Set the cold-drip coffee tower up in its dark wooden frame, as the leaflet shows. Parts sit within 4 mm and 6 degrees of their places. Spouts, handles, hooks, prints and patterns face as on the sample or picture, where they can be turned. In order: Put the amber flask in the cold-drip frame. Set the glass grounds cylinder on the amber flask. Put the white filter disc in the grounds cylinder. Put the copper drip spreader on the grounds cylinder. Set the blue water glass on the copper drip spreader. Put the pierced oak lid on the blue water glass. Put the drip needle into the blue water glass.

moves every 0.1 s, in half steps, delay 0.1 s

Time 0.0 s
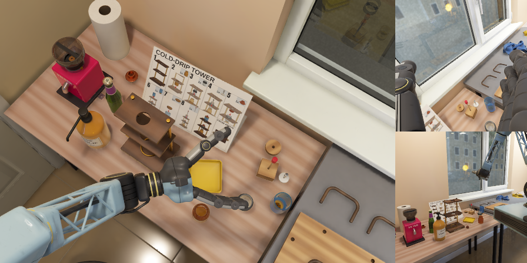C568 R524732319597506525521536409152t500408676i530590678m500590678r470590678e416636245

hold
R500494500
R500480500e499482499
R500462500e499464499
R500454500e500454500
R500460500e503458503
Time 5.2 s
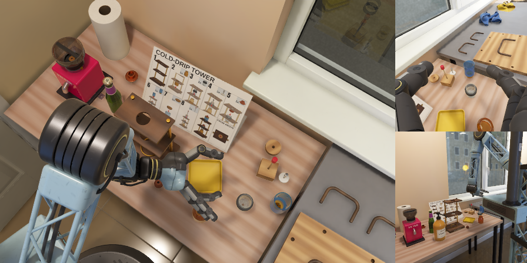C568 R517789328595530500495516401089t500439676i530623658m500551678r470623658e457657312

R463602480491496506500i500502499m500502500r500502499
R465600479491494506500t500504499m500503500
R465602476491492506500
R465600476491492506500t500503500
R463600474493490504500
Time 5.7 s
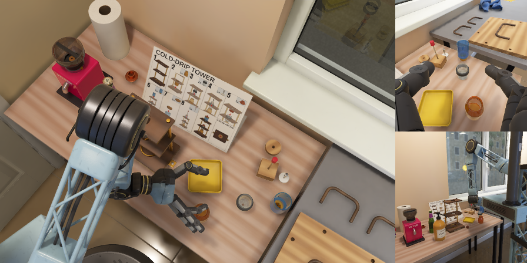C568 R509813323594534502499509400090t500441676i530625657m500554678r470625657e461676326

R463600471493488504500
R463600469493484504500
R462596467493482504500
R462590464494480506500
R465578467494480506500
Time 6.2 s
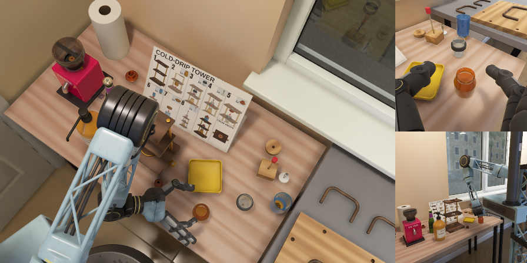C568 R498841315592538512512502401089t500442676i530625657m500555678r470625657e463712344

R471564470496482504500
R478546477497486503500
R485530484497490503500
R493516493
hold
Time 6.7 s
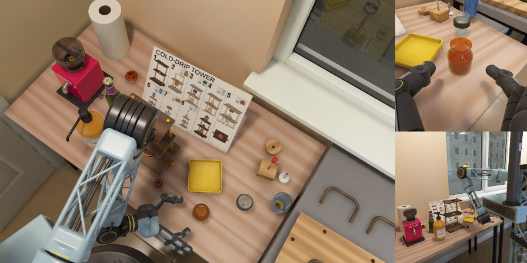C568 R492854310588541523525500403089t500442676i530625657m500555678r470625657e461729348

hold
hold
R511504503t500503500m500497500
R525512509t500502500m500496500
R540518512t500506500i500497503m500490500r500497503
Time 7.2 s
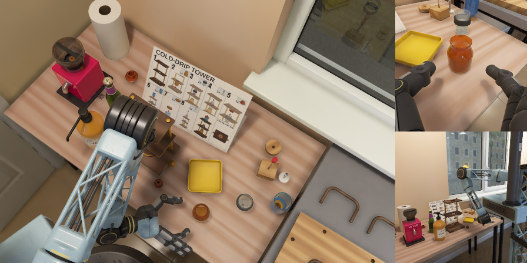C568 R493855310588541523525500403087t500443676i530625657m500554678r470625657e462729347

R544520513t500502500i500499500m500499500r500499500
R544518513t500504500m500495500
R538518513501498501500t500501500i500502498m500499500r500502498
R531516509t500504500m500495500
R527512507t500505500m500495500
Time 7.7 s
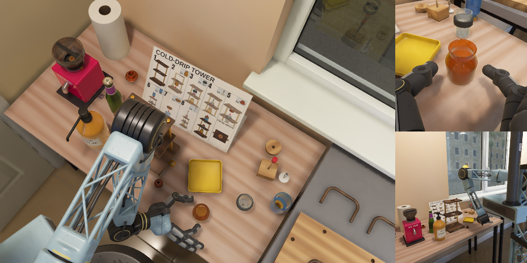C568 R504860314588541523526500403077t500447676i530624657m500548678r470624657e467730345

R523510506m500495500
R518508504t500505500m500495500
R513504502t500505500m500495500
Rt500505500m500495500
Rt500505500m500495500
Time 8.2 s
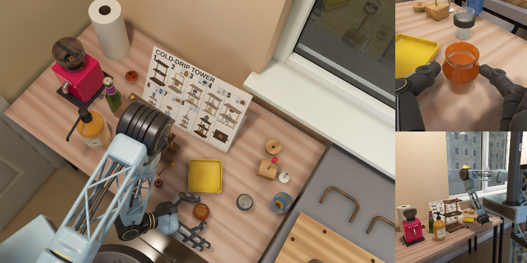C568 R509862315588541524526500403064t500453676i530625657m500541678r470625657e469730344

Rt500505500m500495500
Rt500504499i500498502m500494499r500498502
Rt500508498i500493506m500487497r500493506
Rt500512497i500493506m500481495r500493506
Rt500511498i500492506r500492506
R500498500t500512498i500492506m500481496r500492506
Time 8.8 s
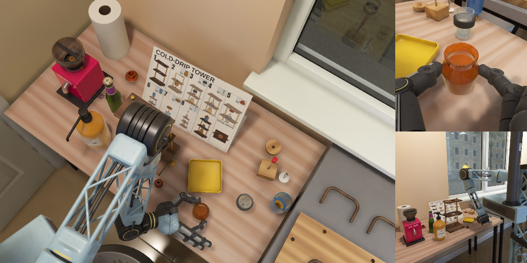C568 R508862315588541524526500403059t500456676i530620661m500538678r470620661e469730344

R499484501i500492506r500492506e490488501
R494470503t500512498i500492505r500492505
R483458511500496500500i500492505r500492505
R470454518500492500500i500492505r500492505
R457452531500486500500i500492505r500492505
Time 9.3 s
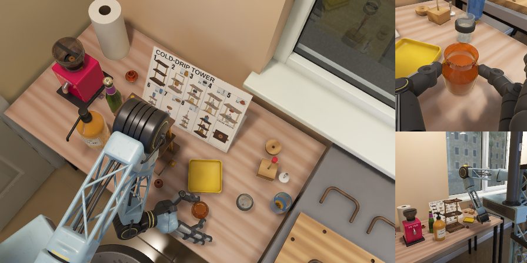C568 R506856316588541525528500404058t500457676i530607670m500538678r470607670e466723344

R445452541500482500500i500492505r500492505
R430460549501478499500e442468518
R423472556501474499500e431480524
R419484560500472500500
R416494563500472500500
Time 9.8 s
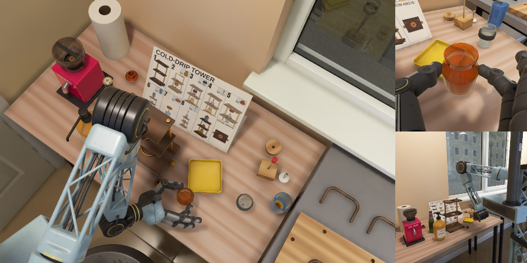C568 R489846329581541541545500411058t500457676i530598675m500538678r470598675e451715349

R415500564500470500500
R415506564501470499500e432508522
R415508564500470500500e428508518
R415512564500470500500e433508515
R418512564501470501500e439506512
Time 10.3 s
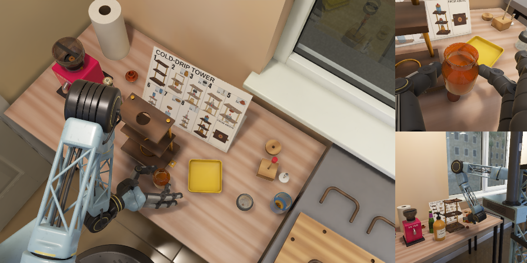C568 R467847346568541560566500425058t500457676i530598675m500538678r470598675e434716353

R420514562501472501500
R432512553500474500500
R443512545500478500500
R459508532500484500500
R473506521501490501500
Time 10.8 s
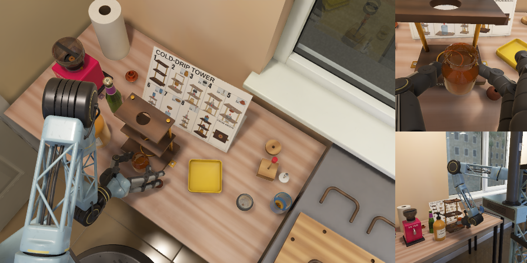C568 R449850360554541574581500441058t500457676i530598675m500538678r470598675e423717355

R486502511
R497500503500498500500
hold
hold
R510502513e501494499
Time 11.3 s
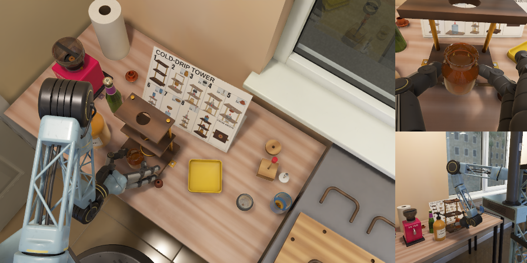C568 R446851362551541576583500444058t500457676i530598675m500538678r470598675e422717355

R520504526499500501500e504488496
R527504536
R528504540
R531506543499500501500
R531506543
